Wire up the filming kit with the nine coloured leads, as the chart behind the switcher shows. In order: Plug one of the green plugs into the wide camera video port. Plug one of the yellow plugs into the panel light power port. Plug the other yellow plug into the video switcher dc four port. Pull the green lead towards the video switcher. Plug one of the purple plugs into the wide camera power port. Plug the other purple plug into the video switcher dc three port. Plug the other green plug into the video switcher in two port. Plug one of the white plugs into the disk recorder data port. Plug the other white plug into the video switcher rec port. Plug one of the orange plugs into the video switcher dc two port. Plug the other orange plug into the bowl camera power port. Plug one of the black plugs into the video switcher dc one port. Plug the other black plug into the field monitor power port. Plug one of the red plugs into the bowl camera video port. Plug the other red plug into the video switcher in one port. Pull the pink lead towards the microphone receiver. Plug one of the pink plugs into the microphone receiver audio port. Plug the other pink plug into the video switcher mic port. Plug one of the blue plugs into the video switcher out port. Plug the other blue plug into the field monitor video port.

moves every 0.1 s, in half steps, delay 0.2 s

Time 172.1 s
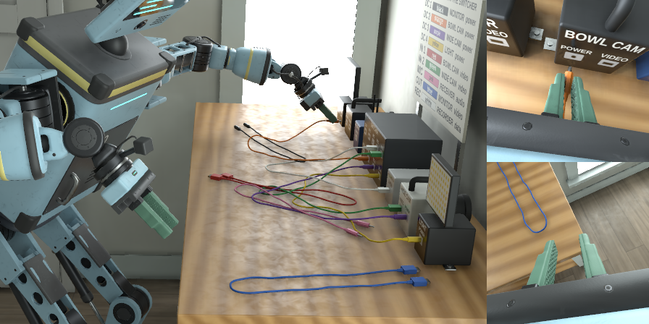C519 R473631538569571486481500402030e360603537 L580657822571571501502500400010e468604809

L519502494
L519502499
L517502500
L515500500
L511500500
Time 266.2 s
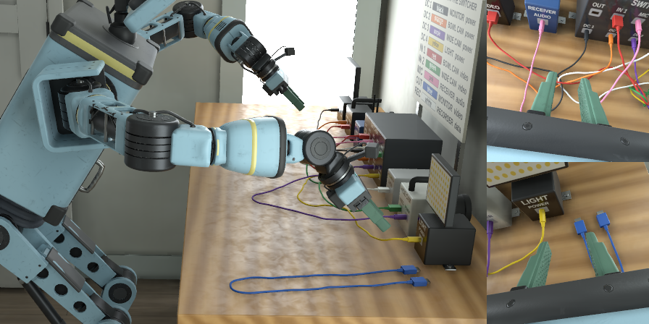C519 R577643580570571504505500400047e463599563 L547631766571570498496500400029e459580823

L417498602502506500500e369566556
L426498593
L434500585502504500500
L447500568
L457500554500502502500
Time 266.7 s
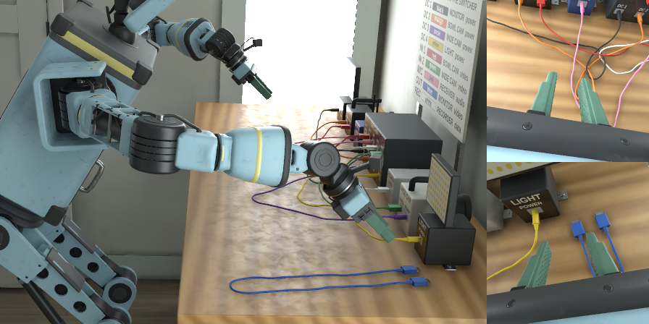C519 R579647579571571502504500400047e465600564 L523631794571570494491500400029e419598842

L470500537500502502500
L481500525
L491500514
hold
L500500500
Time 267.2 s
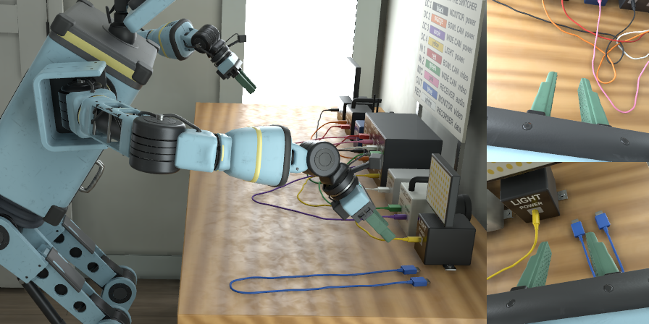C519 R579647579571571502504500400047e465600564 L514631805570571492488500401029e407604842

hold
R502502500500500500488
R508508496502498500500
R516518493502494500500
R527532489500490500500
R537544488500488500500
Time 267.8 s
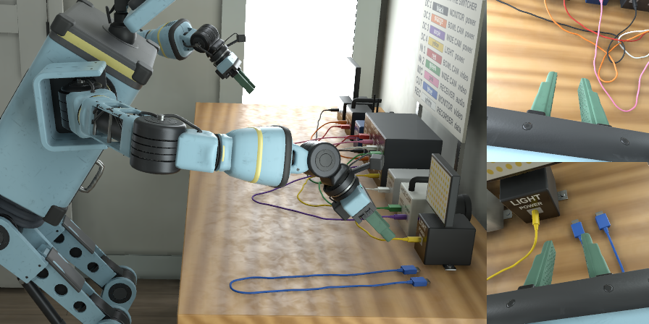C519 R580648579571571503504500400035e465600565 L513631806570571492489500401029e407604842

R539550488500488500500
R535552490500490500500
R524548493
R518540497500498498500
R510526498498498498500
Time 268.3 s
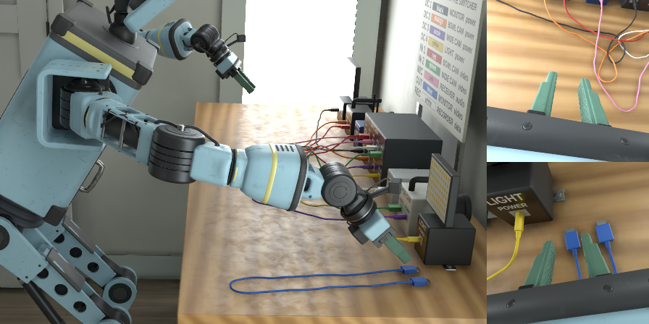C519 R589661576569571511515501401035e475609573 L513631806570571492489500401029e407604842

R506516498
R502506498500500500500
R500504500
hold
R500504500500500502465
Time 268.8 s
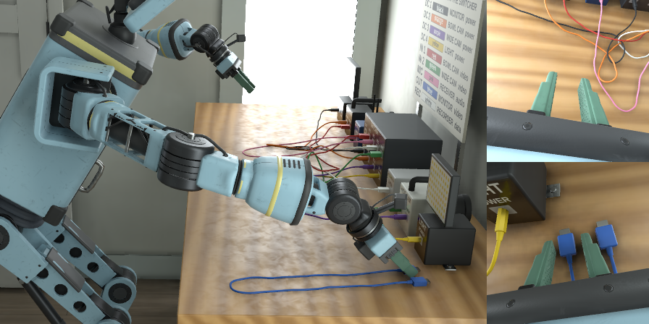C519 R591665576570570511516500401035e477612575 L513631806570571492489500401029e407604842

hold
hold
hold
R500504504
hold
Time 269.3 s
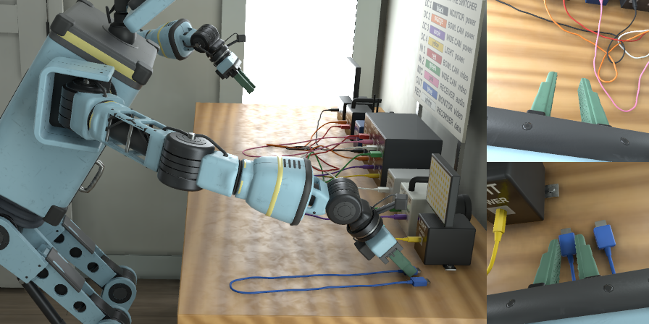C519 R591665575570571511515500401020e477612576 L513631805570571492489500401029e407604842

hold
R488492501
R474478503
R458456500
R446438503
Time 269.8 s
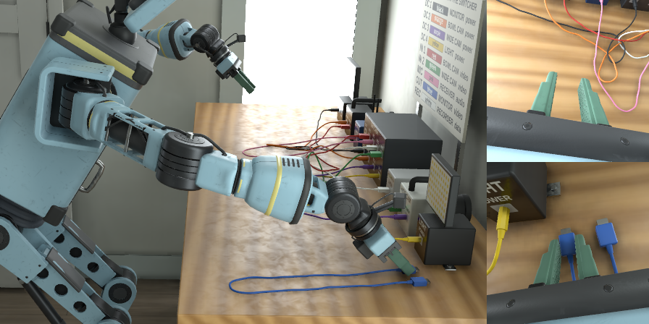C519 R588664576570571511516500401020e475610573 L513631806570571492489500401029e407604842

R447416520
R456398540502502500500
R469388557500504500500e473452483
R479386565500504500500e492454496
R485388569500504502500e504460506
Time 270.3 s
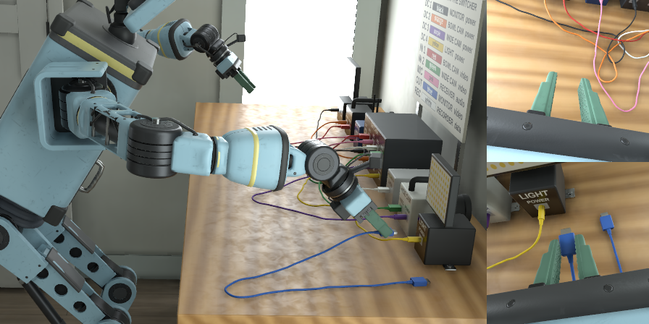C519 R577643581570571510514501401020e463601563 L513631805570571492489500401029e407604842

R483394573500504502500e508460510
R478410589500506500500
R475430603500508500500
R473450615500508500500
R470466621500508502500e534468534
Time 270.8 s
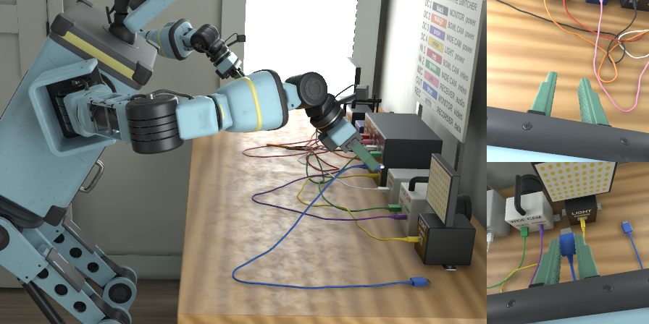C519 R571615605571570506508500400020e465589566 L513631805570571492489500401029e407604842

R468482623500508502500e540466542
R468494625500508500500e546468550
R468500627500510500500
R470502625500510500500
R468510625500508502500
